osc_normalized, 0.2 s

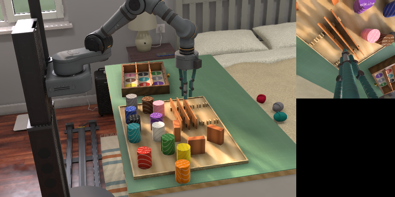R 563 -188 107, -2 1 -100, -100 -7 2, 22. Base. Camera 157 -1715 861, 14 89 -44, 98 -18 -5

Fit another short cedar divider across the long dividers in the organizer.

[0.021, -0.131, -0.031, 0.005, 0.000, -0.082, 0.65, 0.000, 0.000, 0.000]
